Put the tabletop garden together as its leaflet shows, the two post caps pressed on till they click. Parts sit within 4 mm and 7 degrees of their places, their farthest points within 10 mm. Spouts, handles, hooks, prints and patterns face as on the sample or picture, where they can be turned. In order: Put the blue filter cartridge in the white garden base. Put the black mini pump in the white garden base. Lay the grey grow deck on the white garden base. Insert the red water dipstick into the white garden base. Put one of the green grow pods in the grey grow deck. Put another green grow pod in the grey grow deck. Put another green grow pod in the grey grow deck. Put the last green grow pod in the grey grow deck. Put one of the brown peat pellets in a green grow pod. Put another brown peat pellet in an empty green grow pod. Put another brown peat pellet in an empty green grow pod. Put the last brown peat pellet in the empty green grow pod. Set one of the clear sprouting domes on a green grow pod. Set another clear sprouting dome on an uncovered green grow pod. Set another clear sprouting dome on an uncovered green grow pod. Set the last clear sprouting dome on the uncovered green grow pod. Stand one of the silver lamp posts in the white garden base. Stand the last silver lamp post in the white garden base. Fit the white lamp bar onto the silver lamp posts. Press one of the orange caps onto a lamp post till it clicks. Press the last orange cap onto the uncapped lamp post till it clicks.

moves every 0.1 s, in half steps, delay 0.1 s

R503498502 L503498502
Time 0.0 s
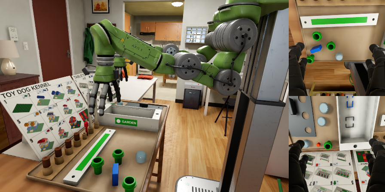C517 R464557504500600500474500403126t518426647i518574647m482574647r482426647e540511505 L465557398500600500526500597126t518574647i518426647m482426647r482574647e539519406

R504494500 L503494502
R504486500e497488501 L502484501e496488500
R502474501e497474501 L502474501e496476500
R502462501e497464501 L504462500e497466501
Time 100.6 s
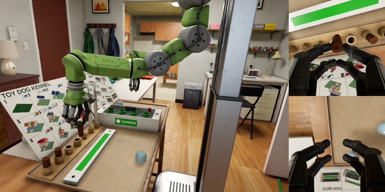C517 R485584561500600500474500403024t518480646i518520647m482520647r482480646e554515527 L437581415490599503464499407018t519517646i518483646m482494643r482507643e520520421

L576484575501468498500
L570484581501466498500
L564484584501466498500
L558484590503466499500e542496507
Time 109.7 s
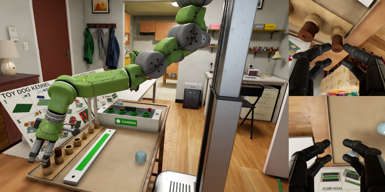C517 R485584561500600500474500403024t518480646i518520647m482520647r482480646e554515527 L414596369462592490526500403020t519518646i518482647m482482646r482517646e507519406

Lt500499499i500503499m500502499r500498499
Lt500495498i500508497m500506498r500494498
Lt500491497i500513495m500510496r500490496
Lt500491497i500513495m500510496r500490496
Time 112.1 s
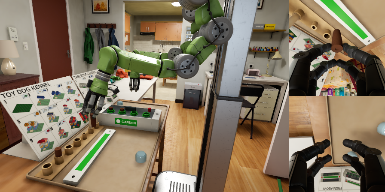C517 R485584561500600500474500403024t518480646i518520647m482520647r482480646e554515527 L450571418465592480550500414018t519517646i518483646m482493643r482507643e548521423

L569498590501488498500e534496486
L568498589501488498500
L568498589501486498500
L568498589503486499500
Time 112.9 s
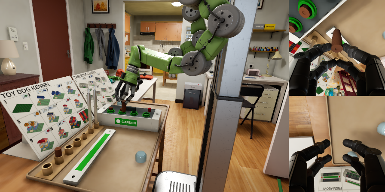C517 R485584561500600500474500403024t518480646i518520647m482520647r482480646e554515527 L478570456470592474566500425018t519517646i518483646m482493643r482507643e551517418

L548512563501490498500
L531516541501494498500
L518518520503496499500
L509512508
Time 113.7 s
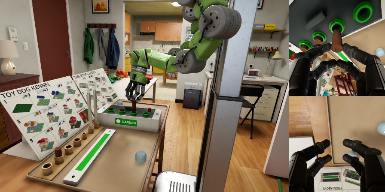C517 R485584561500600500474500403024t518480646i518520647m482520647r482480646e554515527 L486574467472592473570500429018t519517646i518483646m482493643r482507643e547516421

hold
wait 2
L500500496
hold
hold
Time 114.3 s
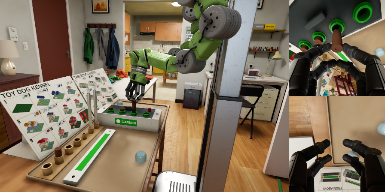C517 R485584561500600500474500403024t518480646i518520647m482520647r482480646e554515527 L486574466472592473570500429018t519517646i518483646m482493643r482507643e547517420

hold
L503510499
L503522499
L503532499
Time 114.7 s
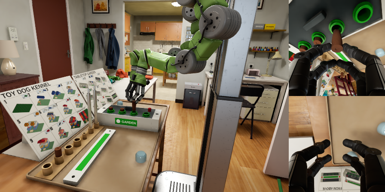C517 R485584561500600500474500403024t518480646i518520647m482520647r482480646e554515527 L486576466473592472570500429018t519517646i518483646m482493643r482507643e547517420

L503536499
L501540498
L501538498
L501528498
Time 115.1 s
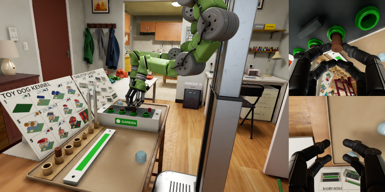C517 R485584561500600500474500403024t518480646i518520647m482520647r482480646e554515527 L486586466473592472570500429018t519517646i518483646m482493643r482507643e547520421

L503520499
hold
hold
hold
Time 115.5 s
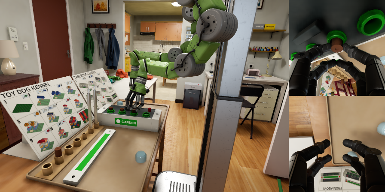C517 R485584561500600500474500403024t518480646i518520647m482520647r482480646e554515527 L486588466472592473570500429018t519517646i518483646m482493643r482507643e547520421

Lt500495498i500506498m500501499r500499499
L501498498t500499500i500501500m500501500r500499500
Lt500501500i500499500m500499500r500501500
Lt500502500i500499500m500498500r500502500
Lt500502500i500498500m500497500r500503500
Lt500503500i500498500m500497500r500503500
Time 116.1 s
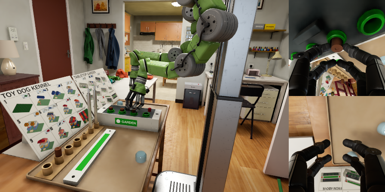C517 R485584561500600500474500403024t518480646i518520647m482520647r482480646e554515527 L486587466472592473570500429023t519519647i518480646m482491643r482509643e547520421

L501496498t500506500i500494500m500489502r500511502
L499482494t500504500i500496500m500488503r500512503
L493470489m500488503r500511503
L476476466r500507502
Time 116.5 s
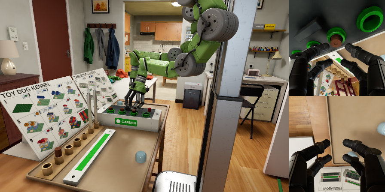C517 R485584561500600500474500403024t518480646i518520647m482520647r482480646e554515527 L485584465472592473570500429031t519524647i518476646m482480645r482520645e548519420

L456486442m500496501r500504501
L443496425
L435502415
L431504413m500499500r500501500
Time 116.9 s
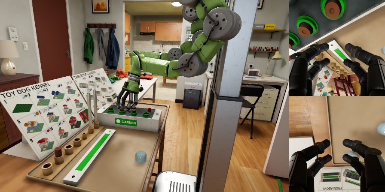C517 R485584561500600500474500403024t518480646i518520647m482520647r482480646e554515527 L471583448473592473570500429032t519524647i518476646m482477646r482523646e550520419

L431506413
L431506413
L432506411
L431506413
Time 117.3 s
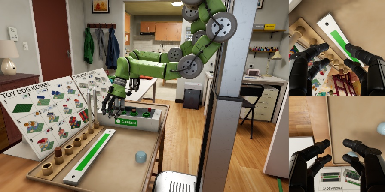C517 R485584561500600500474500403024t518480646i518520647m482520647r482480646e554515527 L456584428473592473570500429032t519524647i518476646m482476646r482524646e547522422

L433506414
L431506413
L431506413
L431506413
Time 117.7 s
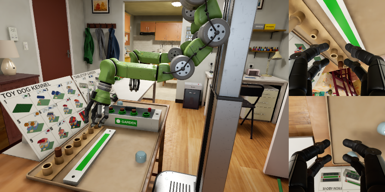C517 R485584561500600500474500403024t518480646i518520647m482520647r482480646e554515527 L442586412473592473570500429032t519524647i518476646m482476646r482524646e536523424

L430506415
L430506415
L434504417
L440504426
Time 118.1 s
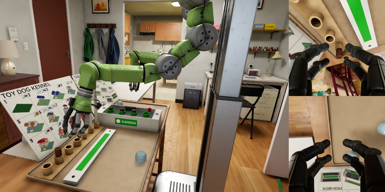C517 R485584561500600500474500403024t518480646i518520647m482520647r482480646e554515527 L427588393473592473570500429032t519524647i518476646m482476646r482524646e521522420

L449502438
L465502455
L479500473
L491498488
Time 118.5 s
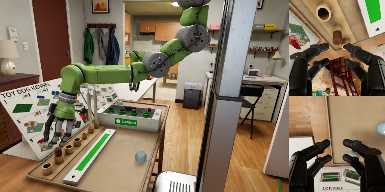C517 R485584561500600500474500403024t518480646i518520647m482520647r482480646e554515527 L419589382473592473570500429032t519524647i518476646m482476646r482524646e511519415

hold
hold
hold
hold
